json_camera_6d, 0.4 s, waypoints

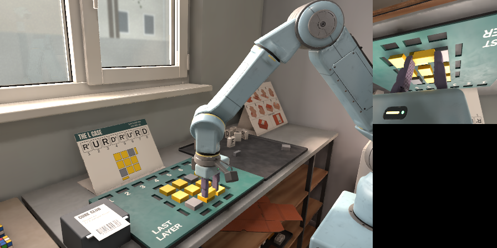R 55 187 717, -1 96 27, -67 19 -71, 37. Camera 445, 1 -96 -26
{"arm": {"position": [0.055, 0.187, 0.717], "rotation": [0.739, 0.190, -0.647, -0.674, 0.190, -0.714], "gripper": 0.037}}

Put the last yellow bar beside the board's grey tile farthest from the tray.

{"arm": {"position": [0.042, 0.217, 0.701], "rotation": [0.739, 0.184, -0.648, -0.674, 0.184, -0.715], "gripper": 0.000}}
